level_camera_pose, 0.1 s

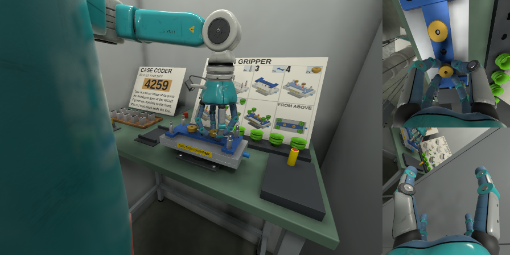R 425 -46 -132, -13 17 98, 97 -20 16, 126, tips 0 -73 123, 72 0 123, 0 72 123, -72 0 123. L 62 164 354, -1 100 0, -9 0 100, 31, tips 0 22 123, 23 0 123, 0 -23 123, -23 0 123. Base. Head 59 23. Camera 254, 0 40 92, 100 0 0
R606489217487517598597480516126t500500500i500500500m500500500r500500500 L515541338499600500491500600031t500500500i500500500m500500500r500500500 B500500500 E500500

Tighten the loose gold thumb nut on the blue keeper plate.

L515541339499600499447500585021t500494500i494500500m500506500r505500500
